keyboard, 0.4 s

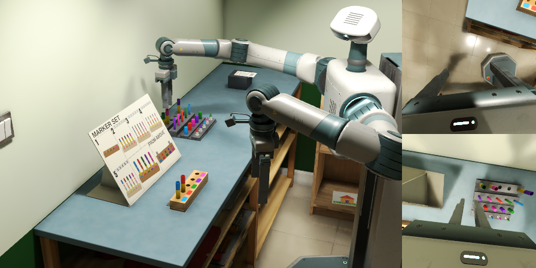R -151 865 2136, 0 100 -1, 36 1 93, 28. L 159 754 1254, 0 100 0, -4 0 100, 128. Base. Camera 1836, 0 43 90, 100 0 0

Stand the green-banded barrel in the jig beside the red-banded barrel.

R> a18 f37 w44
